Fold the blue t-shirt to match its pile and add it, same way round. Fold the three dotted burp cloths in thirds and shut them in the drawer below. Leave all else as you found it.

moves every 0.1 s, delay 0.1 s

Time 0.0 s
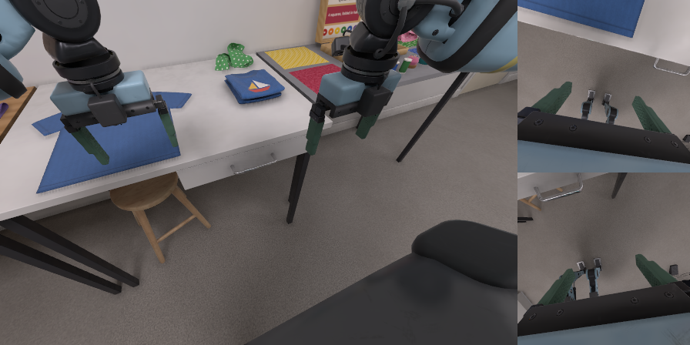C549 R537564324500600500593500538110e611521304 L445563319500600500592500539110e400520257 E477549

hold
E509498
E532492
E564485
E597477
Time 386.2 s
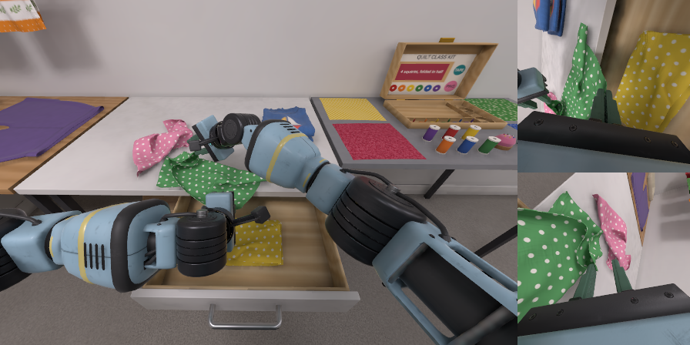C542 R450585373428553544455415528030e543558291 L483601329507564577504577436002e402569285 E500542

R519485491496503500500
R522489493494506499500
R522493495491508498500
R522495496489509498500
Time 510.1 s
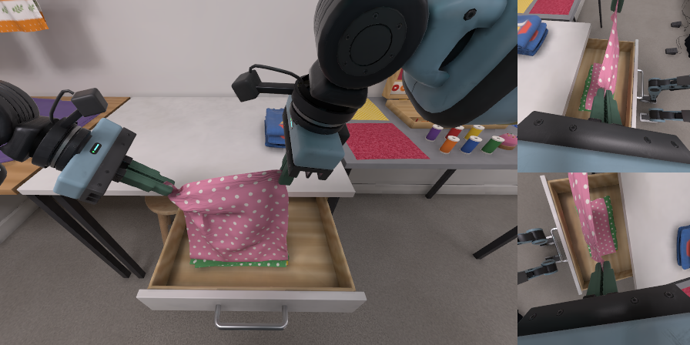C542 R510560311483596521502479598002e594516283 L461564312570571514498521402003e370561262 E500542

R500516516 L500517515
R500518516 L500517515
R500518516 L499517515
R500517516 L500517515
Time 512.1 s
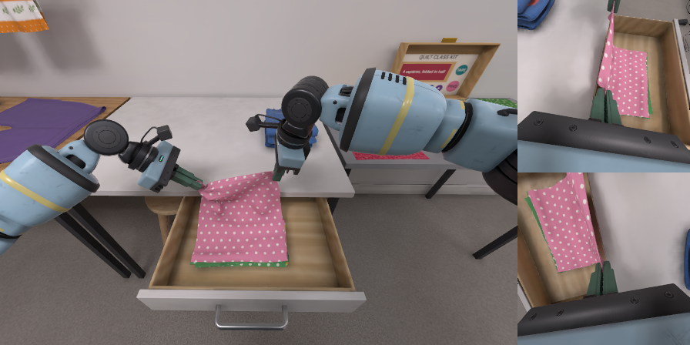C542 R510589342483598514502486599002e584535291 L461593341570571509498514401003e384573272 E500542

L500500500
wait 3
R501499501
hold
hold
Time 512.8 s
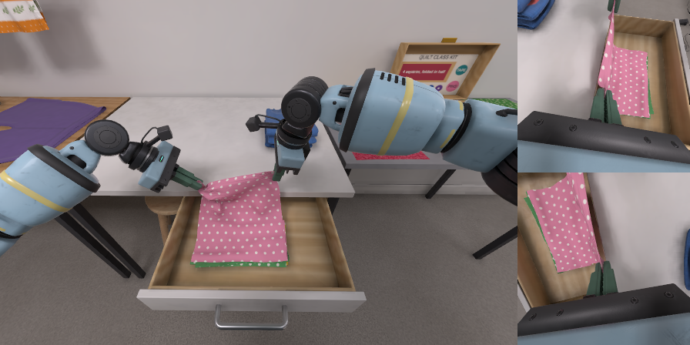C542 R510589343483598514502486599002e584535291 L461593342570571509498514401003e384573272 E500542

hold
R501502501 L500501502499499501500
R501504503 L500503504
R500506506 L500506506500500502500
R500508506 L500508507500500503500
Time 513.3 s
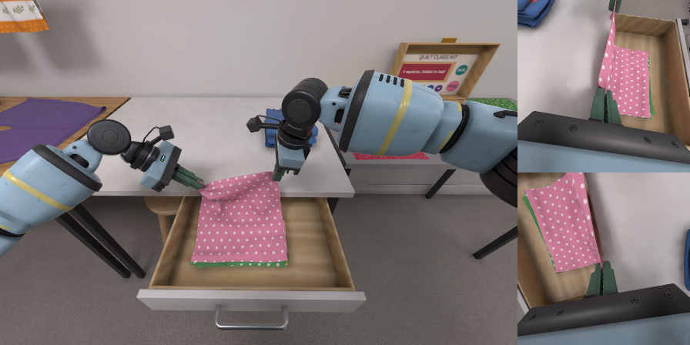C542 R511591344483598514502486599002e583536292 L462595343569572509498514401003e386573273 E500542

R500506501 L499506503500499504500e500496503
R500503495501500501500e505497499 L500503497501499504500e496495500
R500500487502500501500 L500501490502499504500
R500499481502500500500 L500500486502500504500
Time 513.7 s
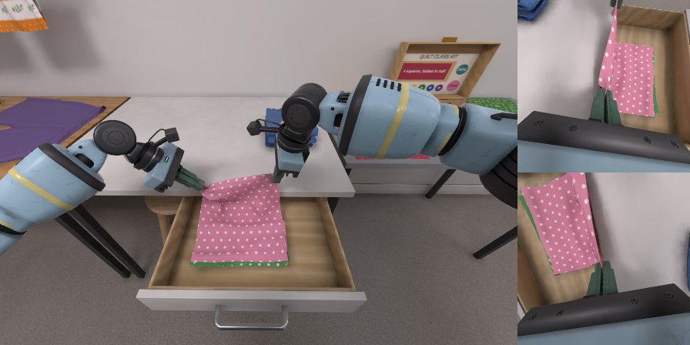C542 R510592342482597516502484599002e585535291 L462596342565576511499515401002e385572273 E500542

R500501480502500499500 L499502485503500504500
R500502483502500500500 L499503486503499503500
R500505485502500500500 L500505487503499503500
R500507485503500500500 L500507488503500503500
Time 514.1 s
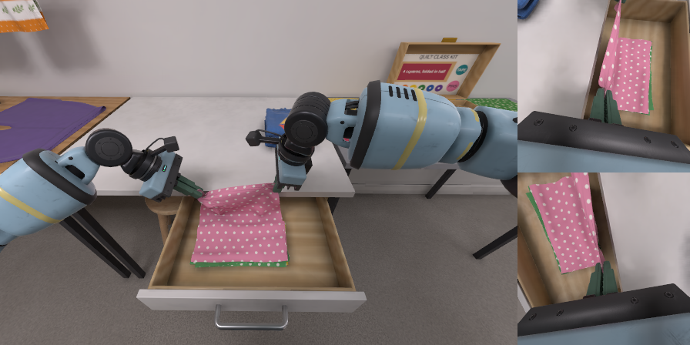C542 R510593334483597519502481598002e589535290 L462597336560578515499520402002e380572269 E500542

R500510485503500500500 L500509488503500503500
R500511485502499500500 L499510488503499503500
R500512486502499500500 L500511488503499503500
R500512487503500500500e505500498 L500511488503499504500
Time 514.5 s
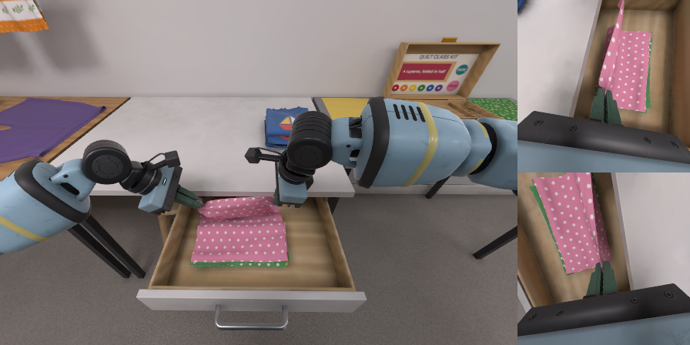C542 R510597328483596523502477597002e592536289 L462601331557580519499524403002e378573266 E500542

R500512487 L500510488503499504500
R500511487502500500500 L499509489503500503500
R500512487503500500500 L499511489503500502500
R500512487503500500500 L500511489503499502500
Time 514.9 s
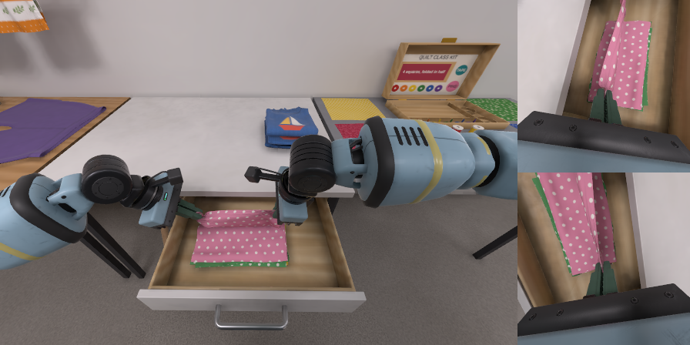C542 R510604322483595528502472596002e594538288 L461606326553581524498530404002e375574262 E500542

R500512488503500500500 L500511489503499503500
R501512488503500500500 L499511490503499503500
R501512488502500499500 L500510490503499503500
R500512488502500499500 L500510489503499503500
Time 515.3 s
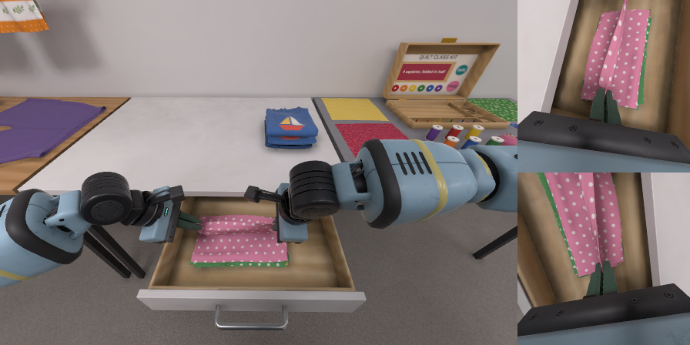C542 R510609317483593531502468595002e594541288 L461611321549582529498534406002e373576259 E500542

R500512488503500500500 L499510488504499502500
R500510488503500500500 L499509488503499502500
R500508489503500500500 L500507490503500502500
R500506491 L500505492
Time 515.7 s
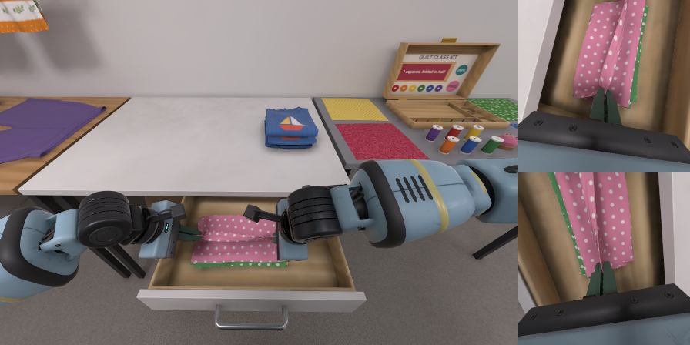C542 R510613312483592535502465594002e594544288 L461615317547582533498538408002e372577256 E500542

R500504494501500500500 L500503495501499501500
R500503496501499500500 L500502497501499501500
hold
hold
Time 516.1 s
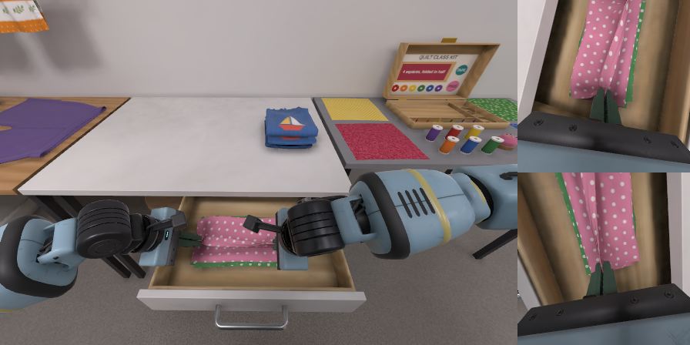C542 R510615310483591537502463593002e594545288 L461616315545582535498540408002e371578254 E500542

hold
R500498501 L499498500
R500495502499500500500 L499496501499500499500
R500491503498501500500e498489501 L499493502498501498500
R500487505498500500500e500488500 L500490504498501498500e498493504
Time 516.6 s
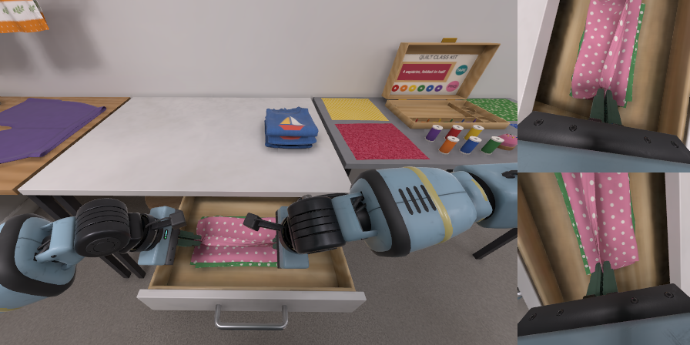C542 R510613310483592535502465593002e594543288 L461614315547582533498538408002e371577254 E500542

R500483507497500500500 L500485506497501497500
R501480509495500500500 L500483507496502496500
R500480511495500499500 L500483508495502496500
R500480513496500500500 L500482511496501497500
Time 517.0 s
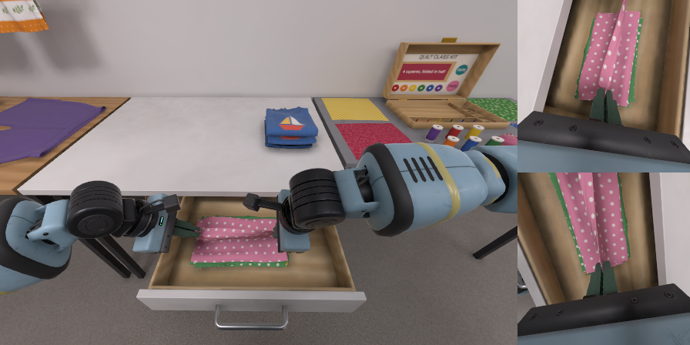C542 R510606313483594530502470595002e595539288 L461608317551581528498534406002e370574256 E500542

R500481515497500500500 L499483513496500498500
R501482516497500500500 L500483515496501497500
R500482518497500500500 L500484516496501497500
R500484519497500500500 L499486518496500498500
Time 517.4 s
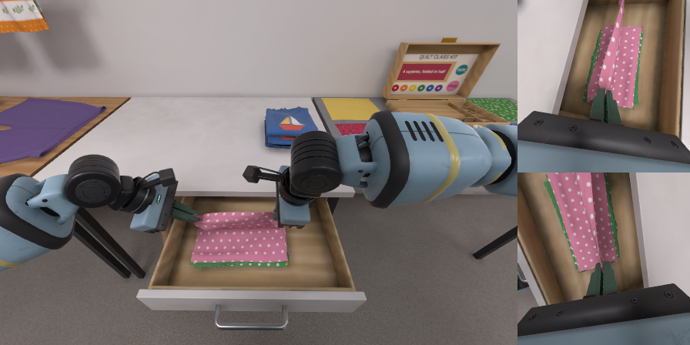C542 R510596321483595525502475597002e594535288 L461599324556580521498527404002e374571262 E500542

R500488520496500500500e493493502 L500489518496500498500
R501492521496500500500 L500492518496501498500
R501495522497500500500 L499495519496501498500
R501497524497500500500 L499497520496500498500
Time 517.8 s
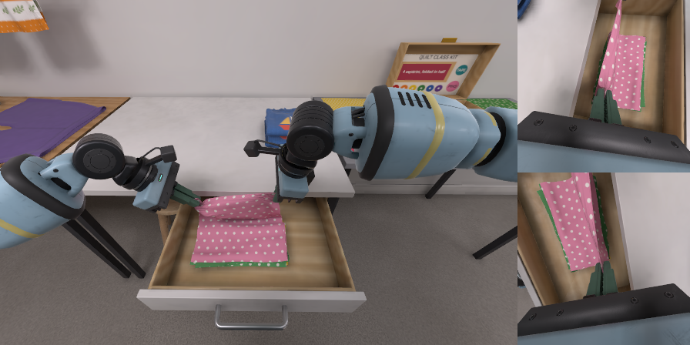C542 R510593329483597520502481598002e591533289 L461596331558579516498522402002e377571267 E500542

R500497525497500500500 L499497521496500498500
R501498524497500500500 L500498520496500498500
R501501521498500500500 L500501519497500499500
R501505519499500500500 L499504516498500500500
